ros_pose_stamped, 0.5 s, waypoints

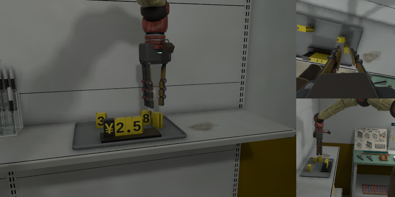R 733 -349 93, 1 0 -100, 34 -94 0, 33. Base. Camera 3 -209 255, 97 -15 -21, -16 -99 -1
pose: {position: {x: 0.7327, y: -0.3486, z: 0.0934}, orientation: {x: -0.985, y: -0.175, z: -0.003, w: 0.000}}
gripper: {position: 0.0328}
base: {forward: 0.0000, left: 0.0000, turn_left: 0.000}

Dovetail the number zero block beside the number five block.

pose: {position: {x: 0.7330, y: -0.3498, z: 0.0575}, orientation: {x: -0.985, y: -0.174, z: -0.003, w: 0.000}}
base: {forward: -0.0001, left: 0.0000, turn_left: 0.000}
